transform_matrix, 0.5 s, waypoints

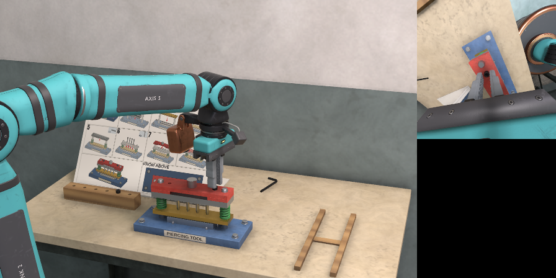R 481 -207 144, 0 0 -100, -98 18 0, 16. Camera -814 -769 776, 86 38 -35, 40 -92 -1
matrix: -0.184 -0.983 0.002 0.481 -0.983 0.184 -0.004 -0.207 0.003 -0.003 -1.000 0.144; gripper: 0.016

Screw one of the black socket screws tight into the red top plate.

matrix: 0.551 -0.835 0.000 0.481 -0.835 -0.551 0.000 -0.207 0.000 0.000 -1.000 0.139
